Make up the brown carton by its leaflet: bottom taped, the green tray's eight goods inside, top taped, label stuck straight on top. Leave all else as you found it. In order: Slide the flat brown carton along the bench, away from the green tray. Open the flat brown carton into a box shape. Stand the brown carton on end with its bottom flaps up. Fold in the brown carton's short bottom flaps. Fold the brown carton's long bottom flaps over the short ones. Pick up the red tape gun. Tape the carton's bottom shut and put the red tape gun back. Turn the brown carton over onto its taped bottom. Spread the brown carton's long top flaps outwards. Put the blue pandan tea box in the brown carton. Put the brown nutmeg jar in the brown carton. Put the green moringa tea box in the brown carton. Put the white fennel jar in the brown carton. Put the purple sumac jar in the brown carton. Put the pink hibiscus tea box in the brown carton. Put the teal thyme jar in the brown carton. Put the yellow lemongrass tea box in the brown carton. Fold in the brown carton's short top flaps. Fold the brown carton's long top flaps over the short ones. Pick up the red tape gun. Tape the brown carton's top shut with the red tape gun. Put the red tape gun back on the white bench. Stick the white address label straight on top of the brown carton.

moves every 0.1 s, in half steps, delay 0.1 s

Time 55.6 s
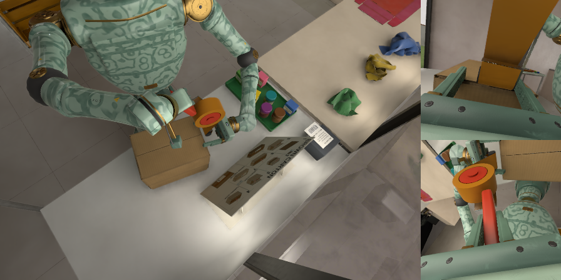C567 R486649342522578558418547468022e408623335 L496704343409480464463500593090e549698433

R516514501500500502500
R522522501500500506500
R524526503498500508500
R524524503496500508500
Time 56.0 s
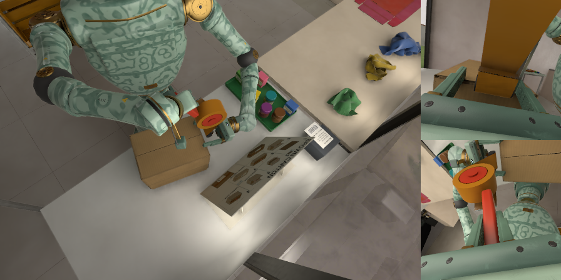C567 R489653343519580558416543468022e414624338 L496704343409480464463499593090e549698433

R520522503498500508500
R518520503498500506500
R516522503498500506500
R514520503498500508500
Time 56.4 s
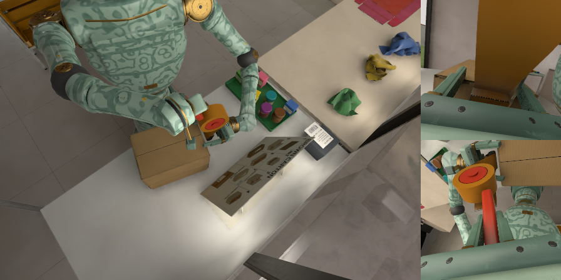C567 R493658344513582555413537466022e421625342 L496704343409480464463499593090e549698433

R512520503498500508500
R508512502495500510500
R504504500495500512500
R504496500498500508500
